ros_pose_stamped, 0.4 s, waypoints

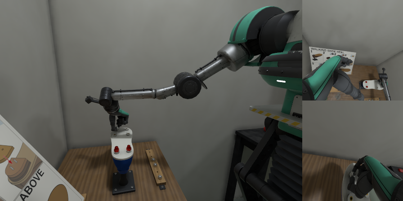R 519 -439 169, 0 0 -100, -50 -87 0, 5, tips 17 33 106, 18 61 108, 7 43 65, -10 40 58, -21 41 53. L 498 31 646, -4 -73 -68, -93 -23 29, 96, tips 15 12 123, 21 -106 124, 4 -106 125, -13 -107 122, -28 -104 102. Base. Camera 514 262 494, -23 -94 -24, -97 23 2
right_pose: {position: {x: 0.5188, y: -0.4387, z: 0.1693}, orientation: {x: 0.967, y: -0.257, z: 0.000, w: 0.000}}
right_gripper: {position: 0.0048}
right_thumb: {thumb_x: 0.0167, thumb_y: 0.0326, thumb_z: 0.1059}
right_index: {index_x: 0.0179, index_y: 0.0613, index_z: 0.1081}
right_middle: {middle_x: 0.0066, middle_y: 0.0435, middle_z: 0.0649}
right_ring: {ring_x: -0.0098, ring_y: 0.0404, ring_z: 0.0580}
right_little: {little_x: -0.0210, little_y: 0.0406, little_z: 0.0525}
left_pose: {position: {x: 0.4980, y: 0.0308, z: 0.6458}, orientation: {x: 0.754, y: -0.521, z: 0.211, w: 0.340}}
left_gripper: {position: 0.0960}
left_thumb: {thumb_x: 0.0150, thumb_y: 0.0120, thumb_z: 0.1231}
left_index: {index_x: 0.0211, index_y: -0.1056, index_z: 0.1242}
left_middle: {middle_x: 0.0039, middle_y: -0.1062, middle_z: 0.1253}
left_ring: {ring_x: -0.0126, ring_y: -0.1069, ring_z: 0.1215}
left_little: {little_x: -0.0281, little_y: -0.1044, little_z: 0.1022}
base: {forward: 0.0000, left: 0.0000, turn_left: 0.000}

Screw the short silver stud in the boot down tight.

right_pose: {position: {x: 0.5184, y: -0.4406, z: 0.1693}, orientation: {x: 1.000, y: 0.001, z: -0.003, w: -0.002}}
right_gripper: {position: 0.0106}
right_thumb: {thumb_x: 0.0170, thumb_y: 0.0276, thumb_z: 0.1065}
right_index: {index_x: 0.0176, index_y: 0.0651, index_z: 0.1079}
right_middle: {middle_x: 0.0066, middle_y: 0.0435, middle_z: 0.0671}
right_ring: {ring_x: -0.0095, ring_y: 0.0401, ring_z: 0.0593}
right_little: {little_x: -0.0207, little_y: 0.0402, little_z: 0.0532}
left_pose: {position: {x: 0.4987, y: 0.0298, z: 0.6455}, orientation: {x: 0.754, y: -0.521, z: 0.210, w: 0.340}}
base: {forward: 0.0004, left: -0.0001, turn_left: 0.000}
